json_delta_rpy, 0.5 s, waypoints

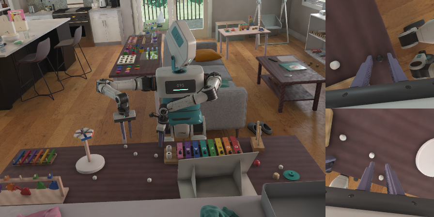R 440 -349 889, 0 0 -100, 19 -98 0, 29. L 338 -151 758, -4 -13 -99, -97 25 0, 40. Base. Camera 1961 -49 1830, -89 -4 -45, -1 100 -7

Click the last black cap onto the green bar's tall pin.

{"left": {"position": {"x": -0.2, "y": -0.2, "z": 1.2}, "grip": 0.00}}
